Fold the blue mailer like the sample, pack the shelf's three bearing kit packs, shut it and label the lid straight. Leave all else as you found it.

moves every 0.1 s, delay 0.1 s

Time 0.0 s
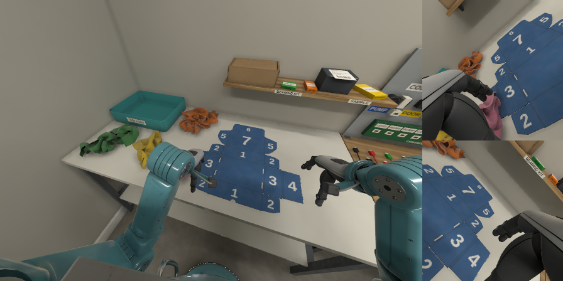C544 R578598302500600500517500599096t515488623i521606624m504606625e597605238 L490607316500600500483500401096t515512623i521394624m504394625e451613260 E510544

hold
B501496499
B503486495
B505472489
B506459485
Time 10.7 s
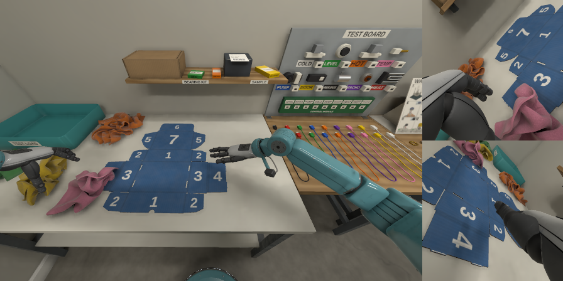C544 R524620334491599510410488541028t555604574i526640601m504653602e604583274 L377601313500600501482501402096t515512623i521394624m504394625e368524223 E500544

R500520500e501526502 L500520500e502517501
R500519500e501526502 L500519499e502516501
R500515500e501524504 L500515499e502515499
R500508499e501518503 L500508499e502511498
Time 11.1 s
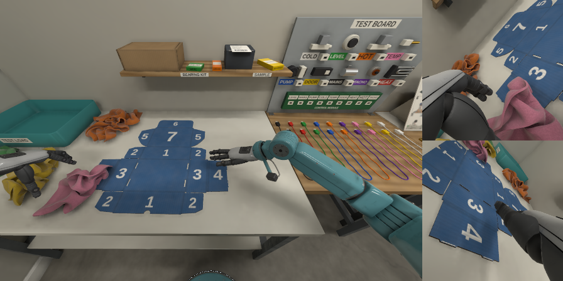C544 R524619331491599510409488541028t555604574i526640601m504653602e604585271 L377600309500600501482501402096t515512623i521394624m504394625e369522220 E500544

R500501499
hold
hold
hold
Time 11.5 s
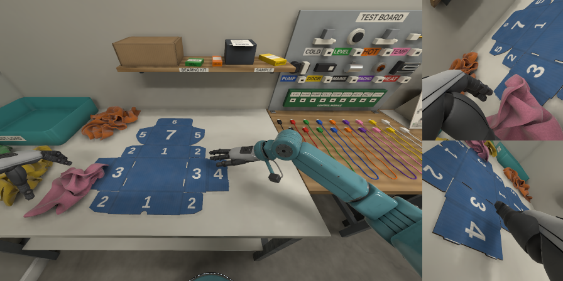C544 R524616329491599510410488541028t555604574i526640601m504653602e604585270 L377597307500600502482502402096t515512623i521394624m504394625e369520218 E500544

hold
R500513501500501500500 L506508506t500498500i500501500m500501500
R499524501 L513515511t500493502i500505501m500503500
R499530501 L516518514t500497501i500503501m500504500
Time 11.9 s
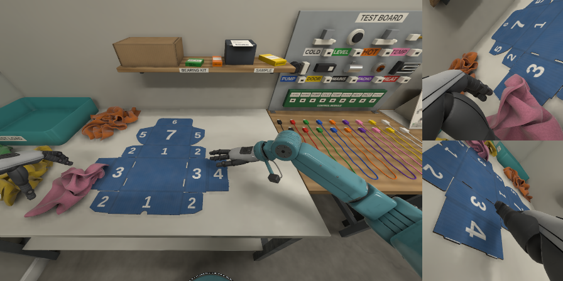C544 R524618329491599510410488541028t555604574i526640601m504653602e604586270 L378599308500600501482501402096t515511623i521395624m504394625e369521219 E500544

R499527501 L515518514t500496501i500504501m500502500
R500520500 L514519512t500499500i500502500
R500513500 L512521511501499499500t500494501i500505501m500501500
R501510500m501500500 L507524506t500499500i500501500m500502500
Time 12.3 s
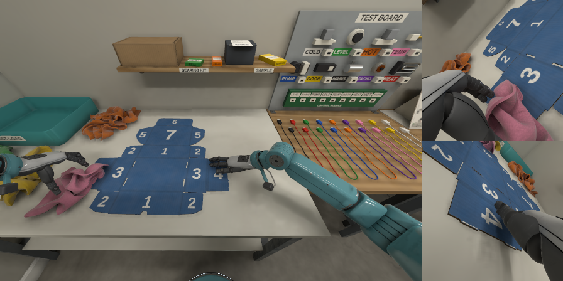C544 R524628329491599510410487541029t555604574i526641600m504653602e602590268 L385607314500600501482501402093t515506625i521400626m504397625e367529225 E500544

R501510500i501502497 L503525502500500500500t500497500i500503500m500505500
R500509500m501498502 L500517501m500505500
R500509499m500497503 Li500501500m500501500
Rm500497504 Lt500486501i500509501m500504500
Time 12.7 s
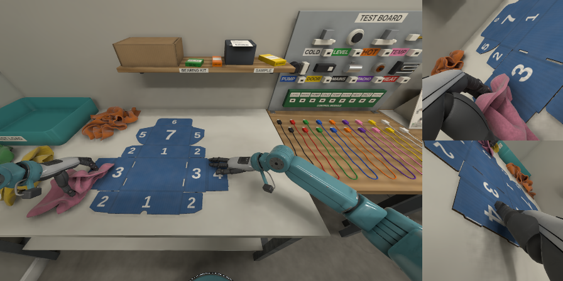C544 R524630330488599511410484541031t555604574i527644596m504656599e603591266 L386615316501600502483502402086t516503625i521403626m504402625e366536229 E500544

Ri500500498m500497504 Lt500475501i499516501m500508500
Ri501500499 Lt501468499i499520501m500511500
Ri501500498m501495506 Lt501473497i500517499m500511500
Ri501499499m501494507 Lt502477495i500516498m500511499
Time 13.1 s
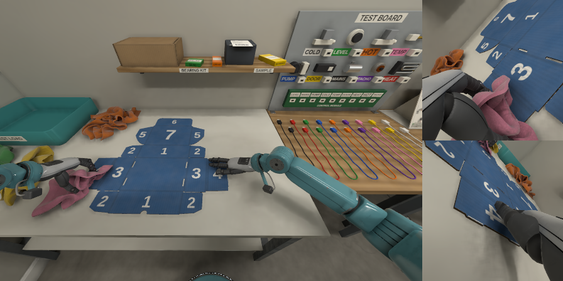C544 R523631330487599512410484541032t555604574i526645596m504656598e603591266 L386615316501600502483502402059t515486626i521416627m504409625e366536229 E500544

Ri501500498 Lt502473491i500523494m500519497
Ri501500498m501493508 Lt502475491i500522494m500517497
Ri501501496m501493509 Lt502477492i500520495m500513498
Rm501492509 Li499518496m500509499
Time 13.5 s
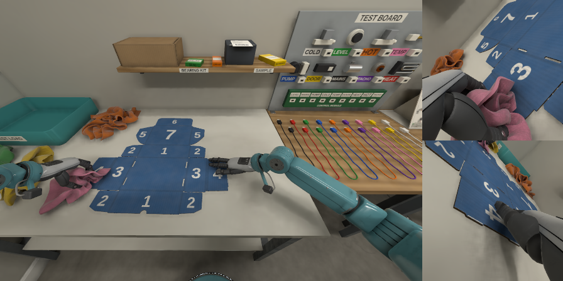C544 R523631330487598512410484541032t555604574i527645595m504656599e603591266 L386615316501600502483502402028t515471623i521428624m504427623e366536229 E500544

Ri501502494m501493509 Lt502477492i499518495m500509499
Ri501499500 Lt502476492i499519495m500509499
Ri500498503m501492509 Lt503475491m500509498
Ri499498505 Li499519495m501509498
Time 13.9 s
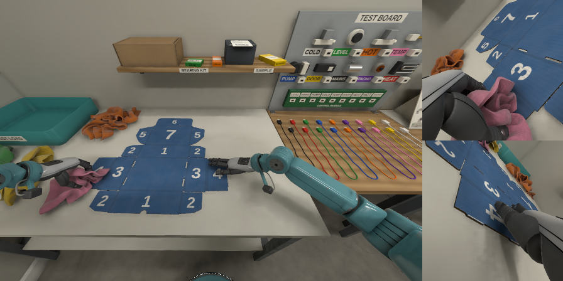C544 R523631330488599512410484541033t555604574i528646590m504657598e603591266 L386615316500600502483502401026t515471623i521431625m504431624e366536229 E500544

Ri499498504m501490510 L500499500t503473491m501509498
Ri499498504m501490510 L500491500i500519494
Ri500499502m501492508 L500483501t503472490i500520494m500509498
R502508499m501491509 L500479501m500510497
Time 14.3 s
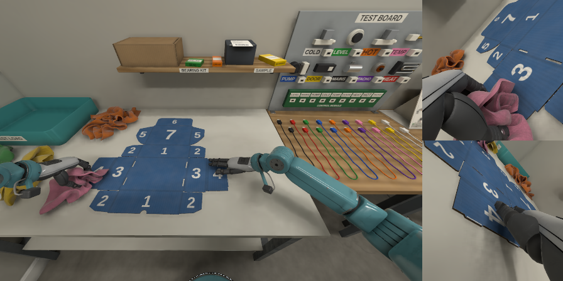C544 R523630330487598513411483541030t555604574i527644596m504654602e603591266 L386613315501600501483502401023t516471624i521433625m504432624e366533228 E500544

Rm501492507 L501478501t502472489i499520493
Rm501491508 L500478500i499520493m501510497
R505508499m501492507 L500478501t502471489
R513509499m501494505 L500478501i499520493
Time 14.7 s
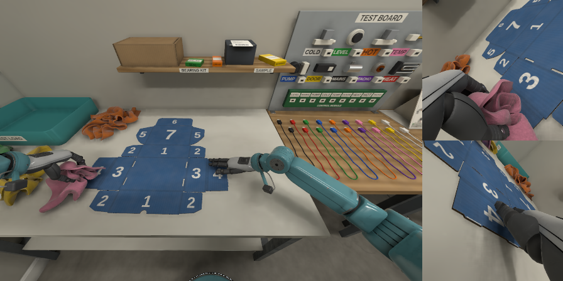C544 R523630330487598513411483541030t555604574i527644597m504654602e603591266 L386603315500600502483502401022t516471624i521434625m504434625e367528225 E500544

R521509498m501495504 L500481501
R526508498m500494504 L500489500
R529508499i499499500m499496503
R530507499i499499501m499496503 L501500501
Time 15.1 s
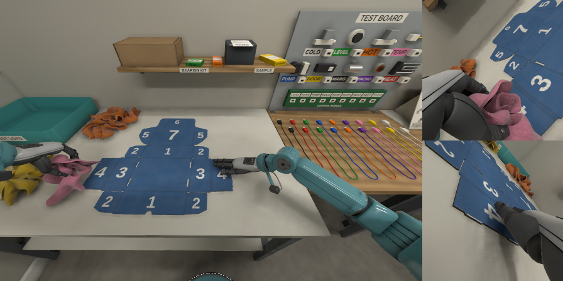C544 R529631329487598512410483541032t555604574i527645595m506656599e607589264 L386597315500600502483502402022t516471624i521434625m504434625e367526224 E500544

R531506499i499497503m498493506
R531505499i499498503m499491509
R531505499498501497500m499492509
R531505498i499497504m499492509
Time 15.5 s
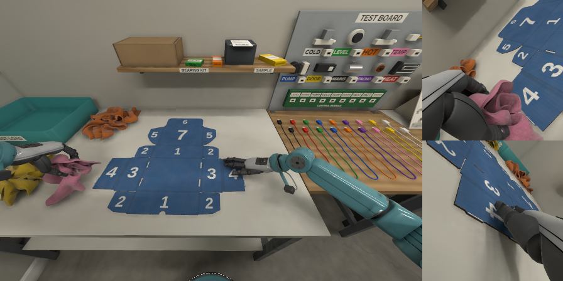C544 R541631329488599512410484541033t555604574i527646593m505656596e613586260 L387597315501600502483502402022t516471624i521434625m504434625e367526224 E500544

R530505498498502497500i499495506m499492510
R528505499m499491511
R525506499i500494507m499491511
R522506499m499490511
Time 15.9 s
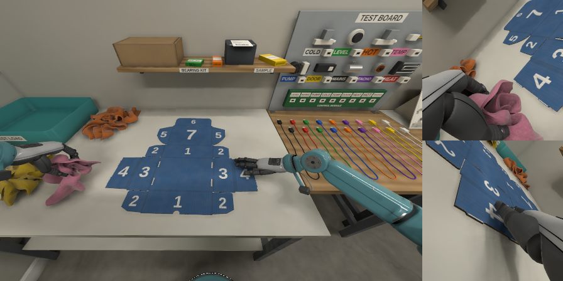C544 R553631329488599512411484542032t555604574i527646594m505656597e619582255 L387597315501600502483502402022t516471624i521434625m504434625e368526224 E500544

R518506498i500494507
R512506498497501496500i499494507m498488512
Ri499494507m498488513
Ri499493507m498488513
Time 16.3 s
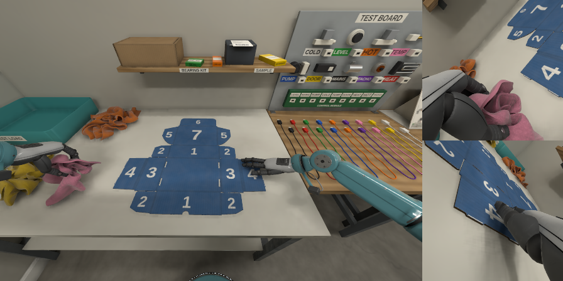C544 R558631329488599512411484543031t555604574i527645595m505655598e621581253 L387597315501600502483502402022t516471624i521434625m504434625e368526224 E500544

Rm498488513
Ri500494507m498490511
R505508499i500494507
Rm498489512 L500500501
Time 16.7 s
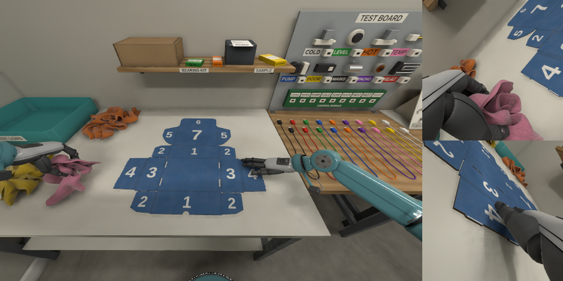C544 R558630329488598512411484542031t555604574i527644596m505655600e621580253 L387597315501600502483502402022t516471624i521434625m504434625e368526224 E500544

hold
Rm498488513
L501500501
Ri499494506m498488512
Rm498489511
Ri499494506m498489511 L501511501
Rm498487512 L501525501
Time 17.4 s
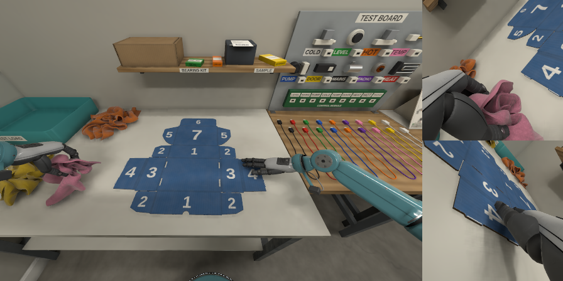C544 R558630329488598513411483542030t555604574i527643597m505655601e621580253 L386597316501600502483502402022t516471624i521434625m504434625e368527224 E500544

Rm498487513 L500531501
L500530501
Rm498487513 L501525501
Rm498486513 L501521501
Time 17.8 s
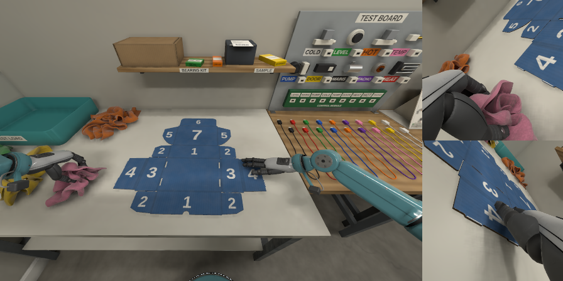C544 R558630329488598513411483542030t555604574i527643597m505654601e621580253 L386608316501600501483501402022t516471624i521434625m504434625e367532227 E500544

L500513500t502476492i499516495m500507498
L500505500t500492497i500504498m500499499
Rm498486513 Lt499508500i500493500m500492500
Ri500495505 Lt499511500i500491500m500491500
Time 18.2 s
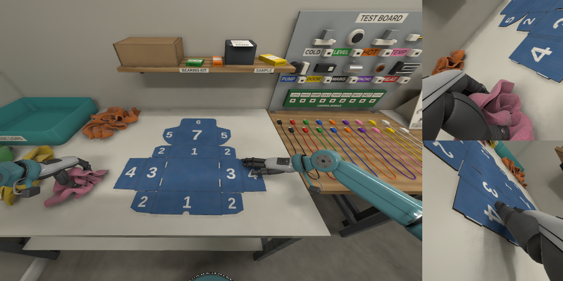C544 R558630329488598513411483542030t555604574i527643597m504654601e621580253 L386614316501600502483502402027t516473624i521431625m504431625e366535229 E500544

Rm498486514 Lt500510500i500493500m500493500
Lt500507500i500496500m500496500
Lt500505500
Lt500504500i500498500
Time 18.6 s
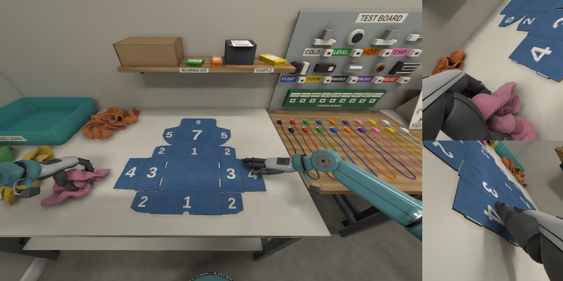C544 R558630329488598513411483542030t555604574i527643597m505654601e621580253 L386614316501600502483502402046t515484624i521422625m504423625e366535228 E500544

Rm498485514 L500487501t500502500i500496500m500498500
L501468501t501500500i500497500
L507458503501504500500t500504500i500495500m500494500
L515460505501509500500t500501500i500499500m500498500
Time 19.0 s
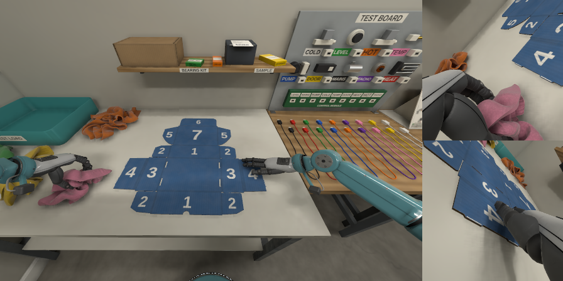C544 R558630329487598513411483542029t555604574i527642598m505654602e621580253 L387606316500600502482502402053t515487624i521418625m504420625e367529226 E500544

L525475510502516500500t500506500i500495500m500494500
L535493514503523499500t500501500i500501500m500499500
L540505516503527499500t500506500i500495500m500494500
L542510516503528499500t500502500i500499500m500499500
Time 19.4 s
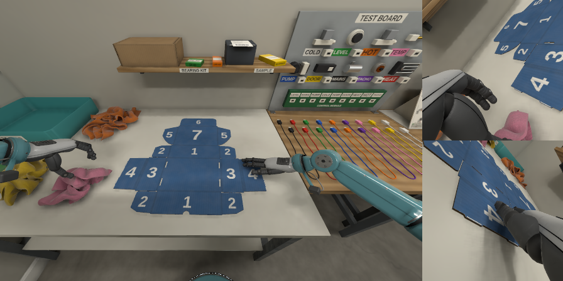C544 R558630329487598513411483542029t555604574i527642598m505654602e621580253 L396597319502600505461505408061t515491624i521415625m504415625e366534228 E500544

Ri500496505 L542511516504528499500t500506500i500494500m500494500
L542511516504528499500t500503500i500499500m500499500
Ri500497504m497485514 L541511516504527500500t500505500i500494500m500494500e514541534
L541511515504527500500t500509500i500490500m500490500
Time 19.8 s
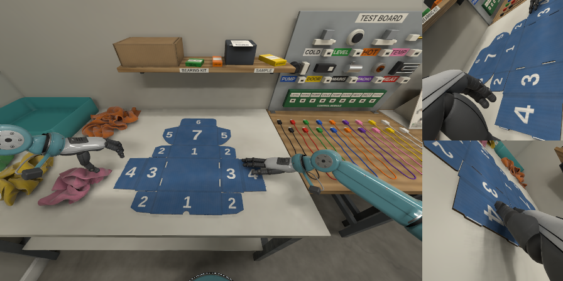C544 R558630329487598513411483542029t555604574i527643598m504654602e621580253 L414601326506599508427510432070t515496624i521411626m504411625e369554240 E500544

Ri500497503 L530508511503520500500t500511500m500488500
L513504505i500493500
hold
hold
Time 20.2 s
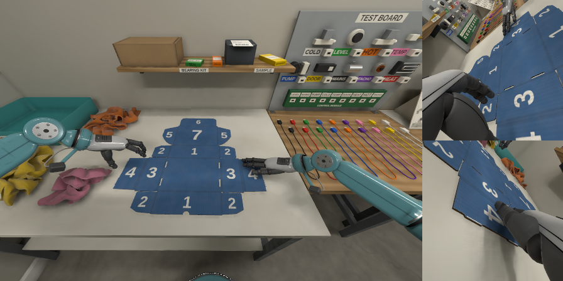C544 R558630329487598513411483542030t555604574i527643598m504654602e621580253 L426604330509599511412512455092t515507624i521400626m504399625e374564251 E500544

Rm498484514
hold
hold
L500501501
Ri500498502
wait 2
Lt502499500i500499499
Lt522489502i500495498m501495500
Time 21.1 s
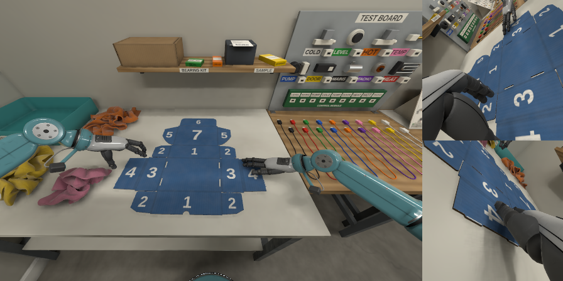C544 R558630329487598513411483542030t555604574i527643597m504654601e621580253 L426604330508599511412512455094t515508624i521399626m504399625e374564251 E500544

Lt550459494i502476489m501480498
Rm498484515 Lt556431475i504467481m500465490
Lt530415457i505470478m500459480
Lt494428457i503483485m500475485
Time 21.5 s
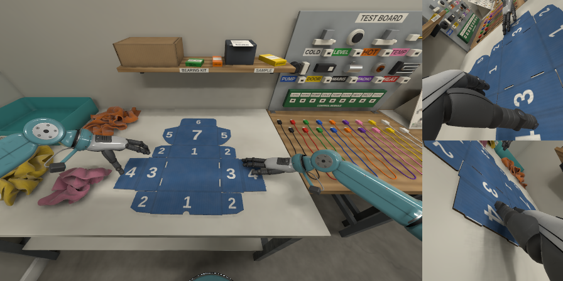C544 R558630329488598513411483542030t555604574i527643597m504654601e621580253 L426604330508599511412512454071t574456611i524372612m504370619e374564251 E500544

Lt480457474i502490490m500488489
Lt483482490m500493493
Lt491494497
Ri500498502m498483516 L500505500t494497499i500497496
